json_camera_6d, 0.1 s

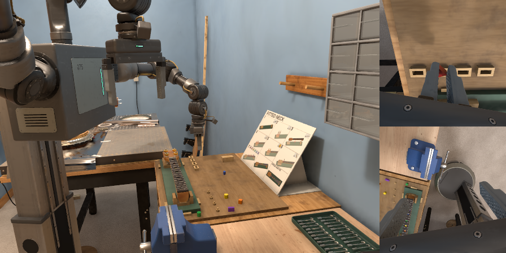R -115 -68 619, 4 97 23, -78 18 -60, 110. L 52 108 1435, 5 97 23, -7 24 -97, 13. Base. Camera 1417, -4 -97 -23
{"right": {"position": [-0.115, -0.068, 0.619], "rotation": [0.622, 0.159, -0.767, -0.782, 0.177, -0.597], "gripper": 0.110}, "left": {"position": [0.052, 0.108, 1.435], "rotation": [0.996, -0.034, -0.084, -0.073, 0.236, -0.969], "gripper": 0.013}, "base": [0.000, 0.000, 0.000]}

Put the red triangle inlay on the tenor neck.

{"right": {"position": [-0.115, -0.068, 0.619], "rotation": [0.622, 0.159, -0.767, -0.782, 0.177, -0.597], "gripper": 0.110}, "left": {"position": [0.020, 0.098, 1.397], "rotation": [0.969, 0.019, -0.248, -0.245, 0.240, -0.939], "gripper": 0.000}, "base": [0.000, 0.000, 0.000]}
